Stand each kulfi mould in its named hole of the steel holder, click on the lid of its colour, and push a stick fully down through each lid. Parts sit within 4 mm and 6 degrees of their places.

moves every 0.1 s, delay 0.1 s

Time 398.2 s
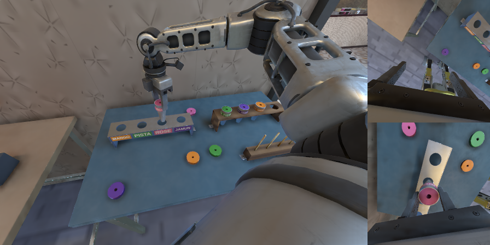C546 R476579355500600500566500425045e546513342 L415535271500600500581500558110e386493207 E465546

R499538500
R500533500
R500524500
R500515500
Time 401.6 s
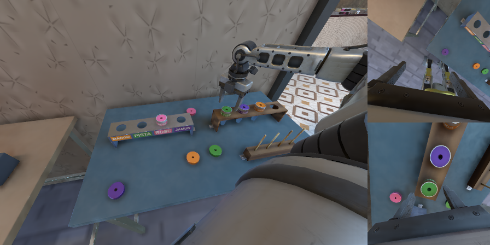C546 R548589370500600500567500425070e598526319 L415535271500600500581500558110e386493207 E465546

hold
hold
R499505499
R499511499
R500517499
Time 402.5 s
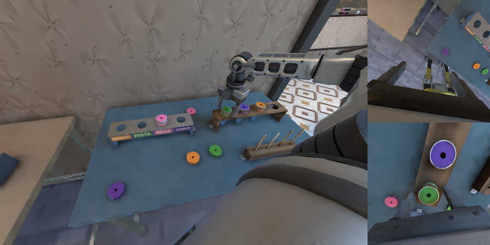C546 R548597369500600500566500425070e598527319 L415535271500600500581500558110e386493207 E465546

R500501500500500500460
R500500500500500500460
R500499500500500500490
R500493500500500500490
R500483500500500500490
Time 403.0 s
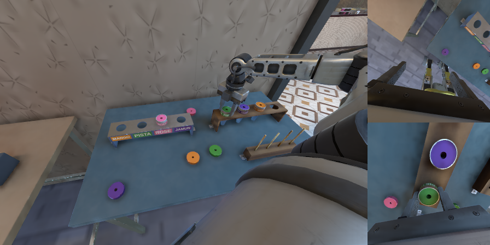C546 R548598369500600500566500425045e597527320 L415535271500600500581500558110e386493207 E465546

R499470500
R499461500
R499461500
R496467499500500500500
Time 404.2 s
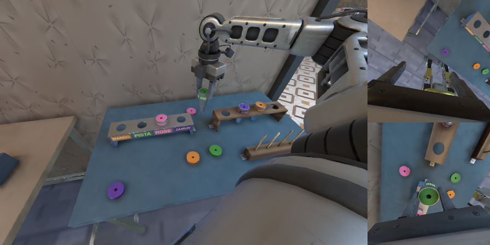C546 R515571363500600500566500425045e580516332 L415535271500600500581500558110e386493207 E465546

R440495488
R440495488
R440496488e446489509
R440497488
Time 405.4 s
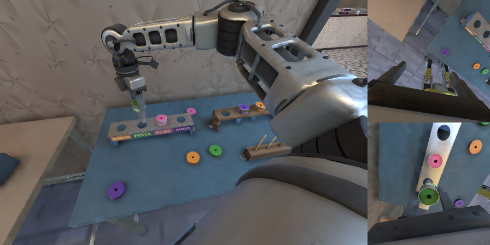C546 R456576351500600500566500425045e527514340 L415535271500600500581500558110e386493207 E465546

hold
hold
hold
R495505499
R491513498
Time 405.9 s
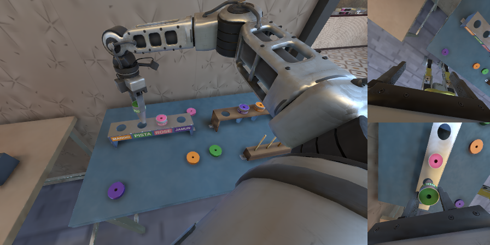C546 R456576351500600500566500425045e527514340 L415535271500600500581500558110e386493207 E465546

R492526498
R497537500
R500539501
R500533500e496513500
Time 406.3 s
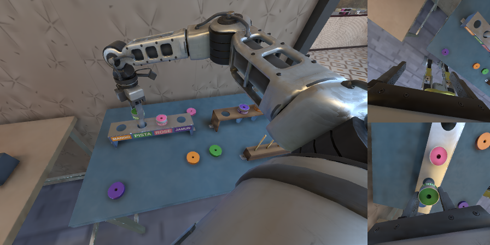C546 R454589351500600500566500425045e524521340 L415535271500600500581500558110e386493207 E465546

R500523499
R500514499
R500507500
hold
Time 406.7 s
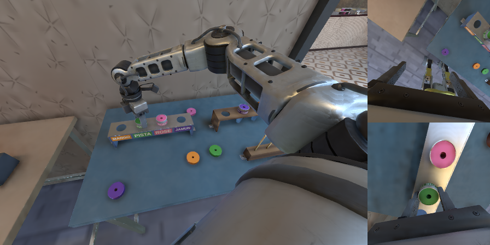C546 R454598350500600500566500425045e523524340 L415535271500600500581500558110e386493207 E465546

hold
R500501500500500500525
hold
hold
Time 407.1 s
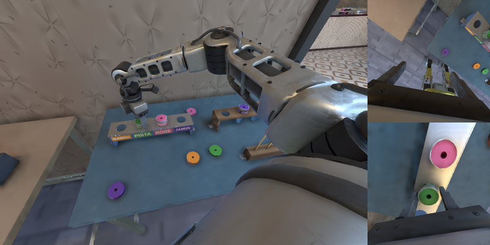C546 R454598350500600500566500425068e522524340 L415535271500600500581500558110e386493207 E465546

hold
R501496500
R502489501
R506481502
R514475503
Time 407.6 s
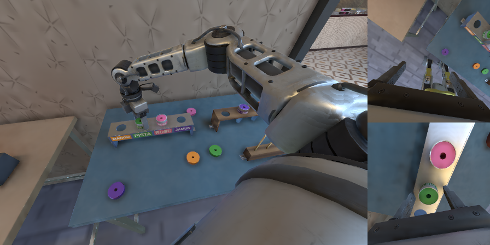C546 R454596350500600500566500425070e523523340 L415535271500600500581500558110e386493207 E465546

R526475505
R537480507
R547487509
R555494511
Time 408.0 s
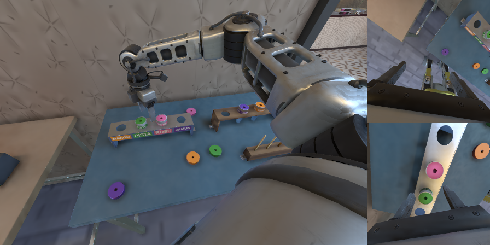C546 R465586353500600500566500425070e535517342 L415535271500600500581500558110e386493207 E465546

R560499512
R561502512e554500492
R560502512
R560503511
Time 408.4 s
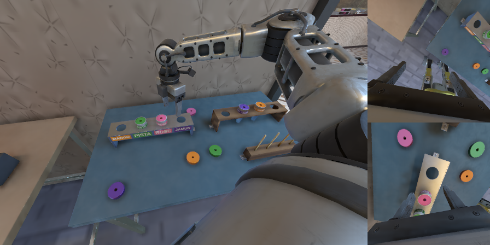C546 R490585358499600500566501425070e559517340 L415535271500600500581500558110e386493207 E465546

R560503512
R560503512
R560503512
R560503512
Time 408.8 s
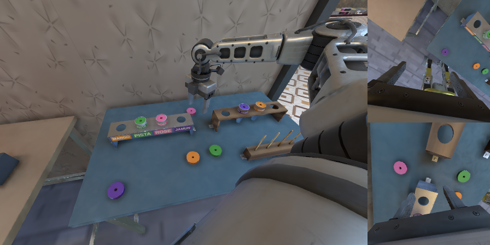C546 R516586363499600500566500425070e581520332 L415535271500600500581500558110e386493207 E465546

R560503512
R561503512
R559503511
R555502511
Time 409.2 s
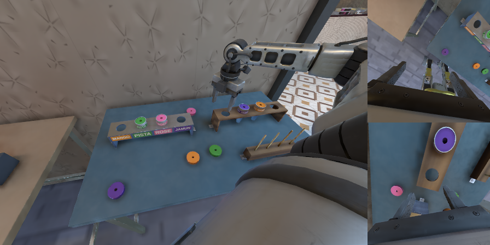C546 R543587369499600500566500425070e597526320 L415535271500600500581500558110e386493207 E465546

R547502510
R537502508
R526501505
R517501503
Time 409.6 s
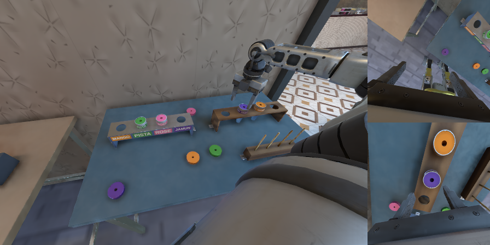C546 R564588373499600500567500425070e603528313 L415535271500600500581500558110e386493207 E465546

R509501502
R504500501
hold
hold
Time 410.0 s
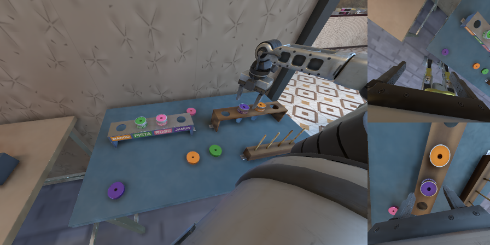C546 R569589374500600500566500425070e604529311 L415535271500600500581500558110e386493207 E465546

hold
hold
R500506500
R500512500
R500517500
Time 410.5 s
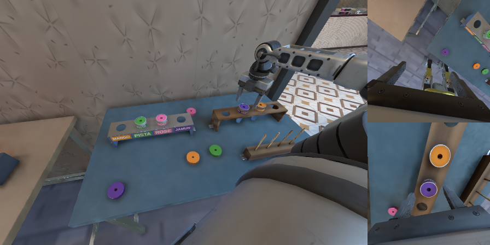C546 R569590374500600500566500425070e604529311 L415535271500600500581500558110e386493207 E465546

R500519500
R500515500
R500510500500500500460
R499505500500500500460
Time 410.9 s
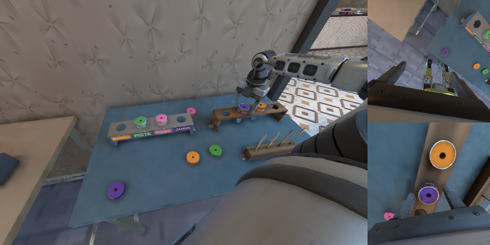C546 R569597374500600500566500425066e604529312 L415535271500600500581500558110e386493207 E465546

R499501500500500500460
R500501500500500500490
R500499500500500500490
R500493500500500500490
R500484500
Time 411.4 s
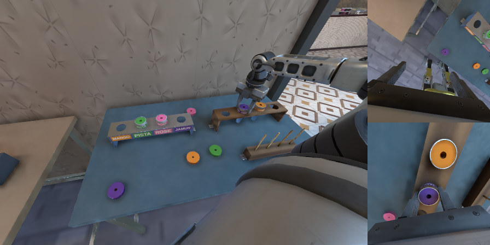C546 R569598374500600500566500425045e604529312 L415535271500600500581500558110e386493207 E465546

R500470500
R500460500
R499461500
R495468499
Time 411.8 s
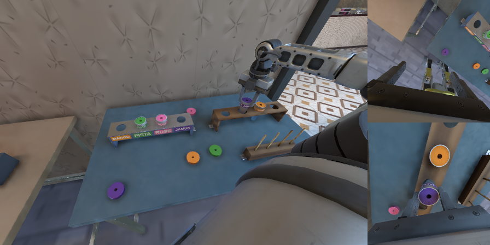C546 R569583374500600500566500425045e604528311 L415535271500600500581500558110e386493207 E465546

R482478497
R468486494
R453493491
R443497489
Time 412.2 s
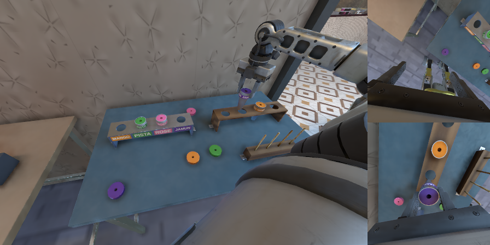C546 R561575372500600500566500425045e602527314 L415535271500600500581500558110e386493207 E465546

R439499488e478487524 Le500500501
R438501488e474483525
R439501489
R439503488
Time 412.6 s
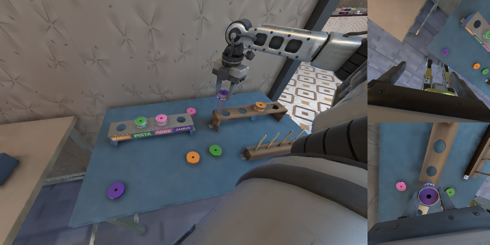C546 R535575367500600500566500425045e593522324 L415535271500600500581500558110e386493207 E465546

R441502489
R446501489
R456501491e468491515
R467501494e475492510
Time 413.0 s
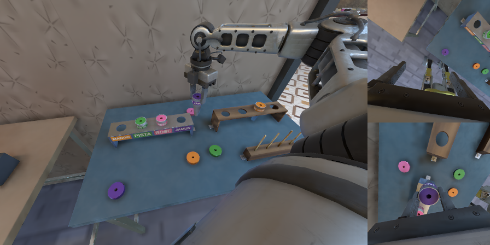C546 R510576362501600500566499425045e576518335 L415535271500600500581500558110e386494207 E465546

R479500496
R487500497
R493500499
R498500500
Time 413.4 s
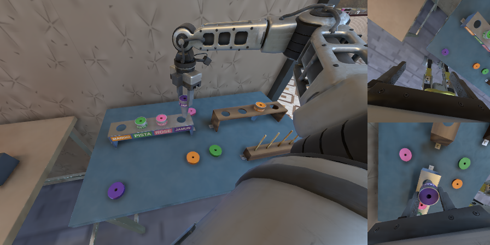C546 R499576360500600500566500425045e568515338 L415535271500600500581500558110e386494207 E465546

hold
hold
hold
R495506499
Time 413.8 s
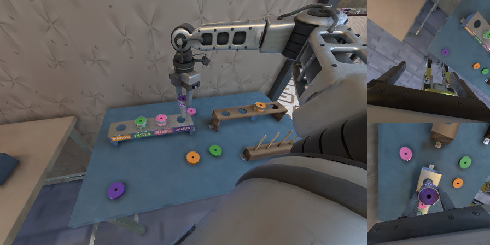C546 R499576360500600500566500425045e567515338 L415535271500600500581500558110e386494207 E465546

R491514498
R494527499
R498537500
R500538500
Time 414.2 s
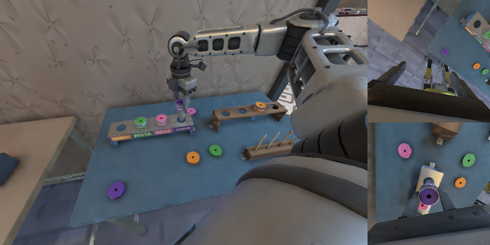C546 R496583359500600500566500425045e565517339 L415535271500600500581500558110e386494207 E465546

R500532500
R500523500
R500514500
R500506500
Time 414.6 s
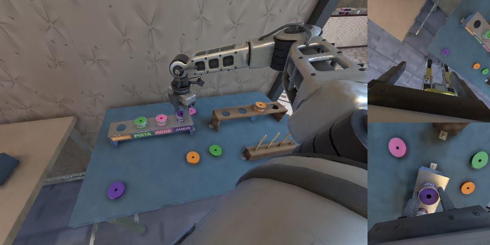C546 R496597359500600500566500425045e563523340 L415535271500600500581500558110e386494207 E465546

hold
hold
R500502500500500500525
hold
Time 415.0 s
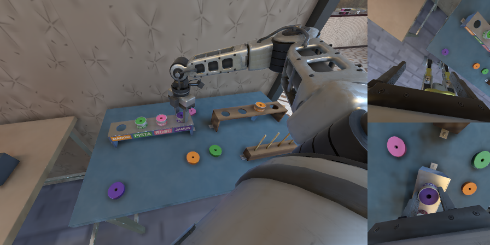C546 R496598359500600500566500425045e563523340 L415535271500600500581500558110e386494207 E465546

hold
hold
R500498499
R501492500
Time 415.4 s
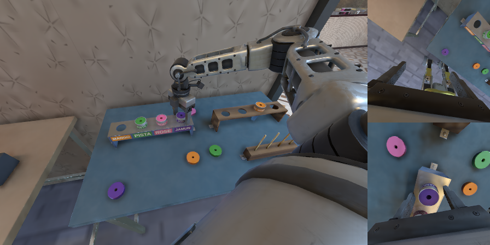C546 R496598359500600500566500425070e563523340 L415535271500600500581500558110e386494207 E465546

R504484501
R512477502e513489495
R522474504
R534478507
